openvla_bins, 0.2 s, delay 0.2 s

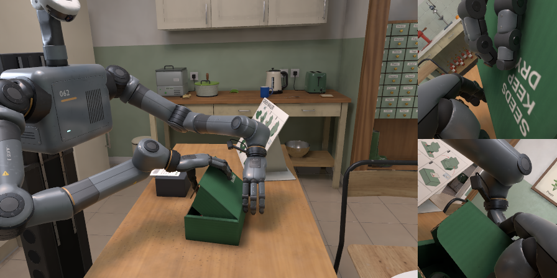R 11 132 923, 50 79 36, 84 -55 3, 91, tips 17 -7 123, 28 100 125, 6 101 125, -17 98 121. L 128 192 929, 3 97 23, 16 -23 96, 96, tips 17 12 122, 28 -98 125, 6 -107 125, -18 -107 121. Base. Camera 522, -3 -95 -30

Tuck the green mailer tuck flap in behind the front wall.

124 133 131 123 121 148 83 128 127 128 128 126 127 128 127 128 128 127 128 128 128 128 128 128 128 255 128 128 128 128 129 128 128 128 128 128 128 128 128 128 128
